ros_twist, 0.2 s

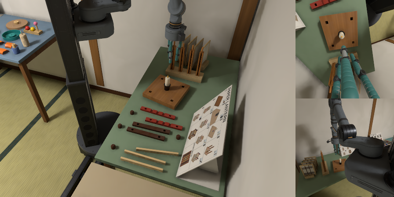R 462 -172 238, 0 0 -100, -98 20 0, 35. Base. Camera 46 -1245 999, 18 70 -69, 97 -24 0

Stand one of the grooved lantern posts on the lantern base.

twist: {linear: {x: 0.133, y: 0.147, z: 0.127}, angular: {x: -0.01, y: -0.01, z: 1.87}}
gripper: {position: 0.033}
cmd_vel: {linear: {x: 0.000, y: 0.000}, angular: {z: 0.00}}
